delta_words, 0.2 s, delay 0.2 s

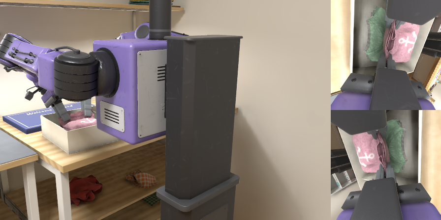R -319 376 1260, 14 84 -52, -58 50 64, 9. L -388 376 1197, 50 84 -20, 58 -50 -64, 7. Base. Camera 455, 0 27 96, 100 -1 0

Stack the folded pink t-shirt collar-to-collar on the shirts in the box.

R left 1 down 2 away 1 tipaway 0 close 3 L left 1 down 2 away 1 tipaway 0 close 2 B500500500
